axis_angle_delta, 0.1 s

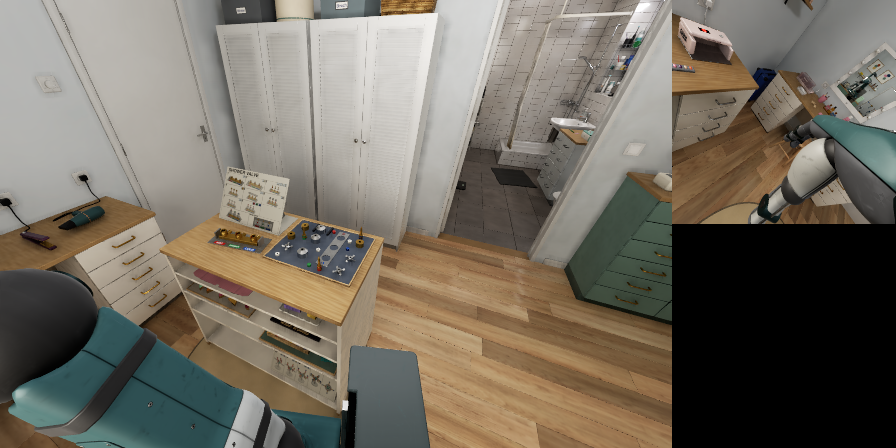R 659 41 260, 0 -2 -100, 100 -1 0, 96, tips 15 -12 123, 21 106 124, 4 106 125. Base. Head -83 35. Camera -51 126 788, 9 -83 -55, -99 -11 0

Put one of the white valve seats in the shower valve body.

position: 0.0 -0.1 0.0; rotation: 0.57 0.27 0.78 0.1
base: 3.0 -0.1 -6.0
